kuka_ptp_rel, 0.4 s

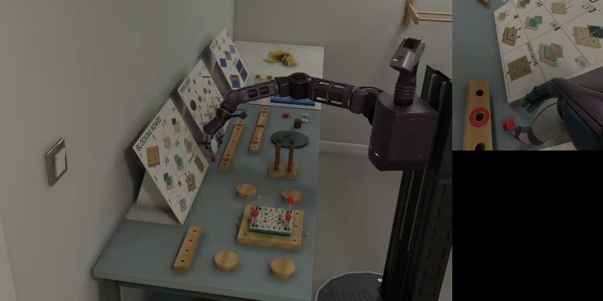R joints 94 43 -107 54 120 -47 -31, 650 -276 65, -1 1 -100, 85 53 0, 30, tips 13 18 104, 20 61 106, 5 61 106, -9 33 56, -19 34 49. Torso joints 565. Base. Camera 810 1619 991, -10 -89 -44, -100 10 3

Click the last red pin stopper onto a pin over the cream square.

PTP_REL {A1 -0.81, A2 -0.20, A3 -0.15, A4 -0.58, A5 -0.62, A6 1.06, A7 1.22}
GRIP(31.0)
